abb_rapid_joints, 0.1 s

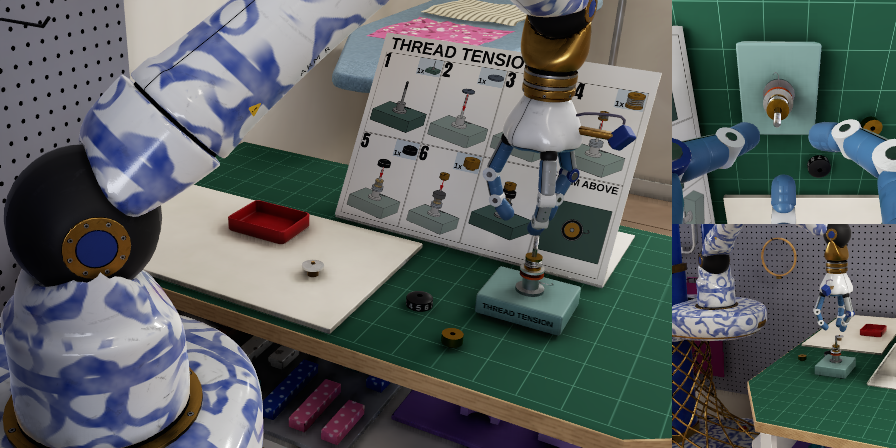R joints 37 46 27 74 -21 65 -158, 585 -197 136, -1 1 -100, -87 49 1, 39, tips 0 -27 147, 24 14 147, -25 14 147. Torso joints 444. Base. Camera -349 -438 551, 80 43 -42, 49 -87 2
MoveAbsJ [36.7,46.3,27.4,73.8,-21.1,65.3,-158.2], vmax, fine, tool0;
g_MoveTo 39.5;
Set_thumb [0.0,-27.4,146.5];
Set_index [23.7,14.2,146.7];
Set_middle [-24.5,13.8,147.0];
Set_torso [444.1];
Set_base [0.0,0.0,0.0];

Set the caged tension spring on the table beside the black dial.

MoveAbsJ [36.6,47.6,26.9,72.2,-21.8,65.1,-158.5], vmax, fine, tool0;
Set_thumb [0.0,-27.1,146.5];
Set_index [23.8,14.3,146.8];
Set_middle [-24.4,14.5,146.9];
Set_base [0.0,0.1,0.0];
